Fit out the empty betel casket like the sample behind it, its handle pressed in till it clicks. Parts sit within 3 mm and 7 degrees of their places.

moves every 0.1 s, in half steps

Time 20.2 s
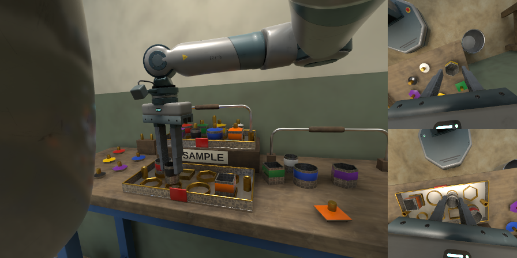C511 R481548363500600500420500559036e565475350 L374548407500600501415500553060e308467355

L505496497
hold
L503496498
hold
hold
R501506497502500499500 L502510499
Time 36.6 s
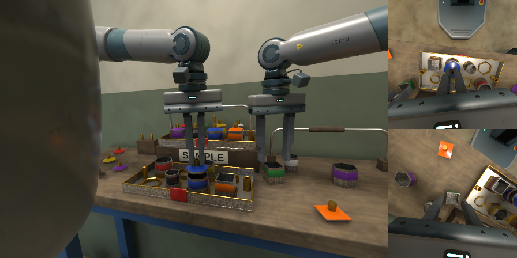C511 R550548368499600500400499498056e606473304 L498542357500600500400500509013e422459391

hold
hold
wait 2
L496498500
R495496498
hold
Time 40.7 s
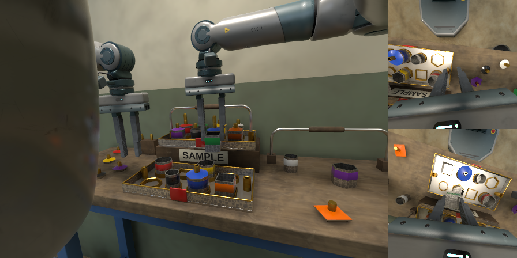C511 R508533378501600500402501522041e582465337 L448542379501600500400501509031e365458392

R386522522501516502500 L365528554e363522455
R401546519500516500500 L371528551e372522450
R425564514500516500500 L382530547e388522450
R452572508501514502500 L399530540e414522456
R474566503503510501500 L423528531e435518465
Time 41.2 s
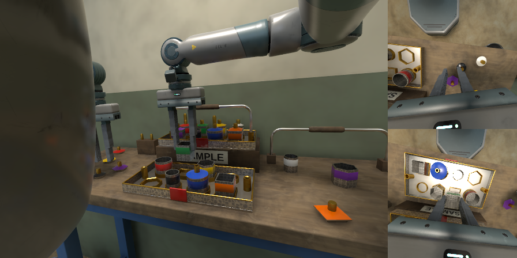C511 R490542382501600499405501532041e567470349 L423548390501600499400501509031e340463382

R491550500 L452524520
R496530497 L474518510
R499514498
hold
hold
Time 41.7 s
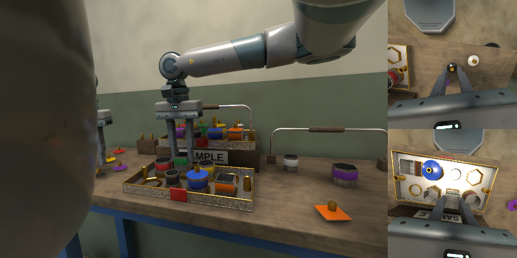C511 R488548382500600501406500535041e566474350 L416552393500600500400500509031e335465379

hold
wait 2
R503498498 L503498498
R505498497 L505498497
hold
hold
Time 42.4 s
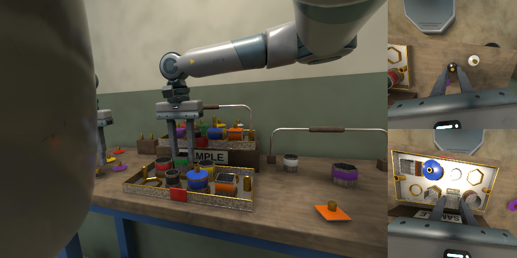C511 R489549382500600500406500535041e566474350 L417552392500600500400500509031e335465379

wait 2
R501506497 L501506497
R502512495498502501500 L501514497
R502520495 L501524497
R501522497 L499528498
R501520497 L499524498
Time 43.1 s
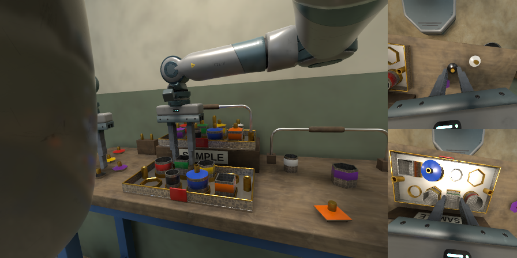C511 R489551382500600499407500535041e567476349 L417555392500600500400500509031e336467379

R499518498 L501518497
L502510499
R501506497
hold
hold
L501498497
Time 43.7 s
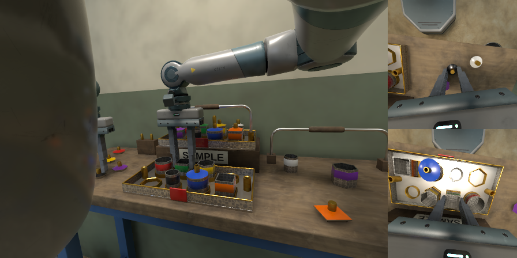C511 R489554382500600500406500535041e566478349 L417558393500600500400500509031e336468380

hold
R501500497501500502510 L501498497500500500469
hold
hold
R501498497
R501484497 L506490494
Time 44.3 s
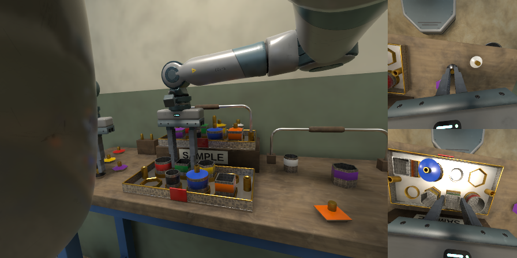C511 R489554382499600500406500535051e567478349 L417558393500600500400500509012e336468380

R503460496 L517478490
R520438491500502500500 L538468481
R552430482500506500500 L561462470
R587440472500508500500 L582462461e574476539
R618462462500510500500 L595464456
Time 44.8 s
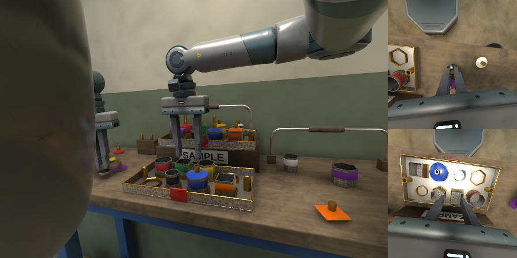C511 R495544380500600500407500538051e573472345 L425553389500600500400500509012e342466383

R633482456500512500500 L600468453
R641496453500512500500 L602470453
R641502458499512498500e597498395 L602472453
R643502461499512498500e590500390 L603472452
R645502469499512498500e581498391 L601474451
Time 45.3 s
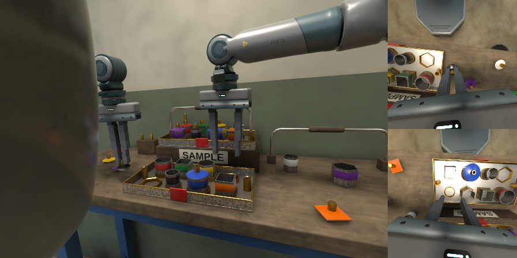C511 R522543372499600500411499545051e593470325 L445547380500600500400500509012e363462391

R647502476500514500500e572500391 L603476450
R647504489500514500500e561498400 L603476452
R645504502500512500500 L602478453
R640504521499512498500 L600478453
R631502542499512498500 L598480454
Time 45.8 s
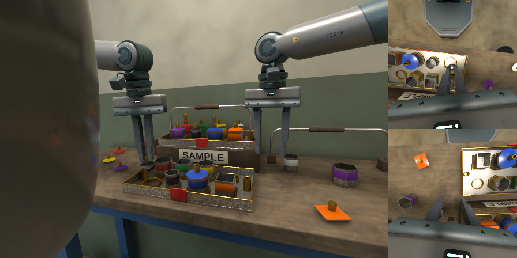C511 R552544370499600500415499552051e606470305 L466543371500600500400500509012e386459395

R612504557501512497500 L589484458e602490498
R590508562501510497500 L577490462
R561514553 L559496470
R536518535 L538504481
R515516519502502499500 L519508489
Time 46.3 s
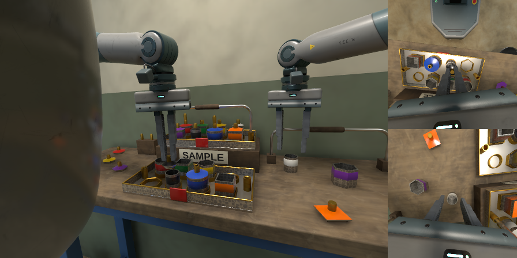C511 R570546381499600500418500558051e606472304 L481541364500600500400500509012e403458394

R504510507
hold
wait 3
R497498499
R496498500
R494498501 L495498498
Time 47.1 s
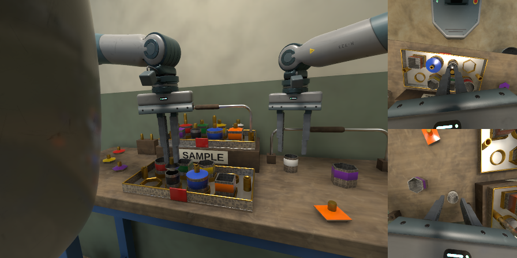C511 R570548382499600500419499558051e606473305 L482542363500600500400500509012e404459394

hold
hold
hold
hold
R496508497499500498500 L497506499
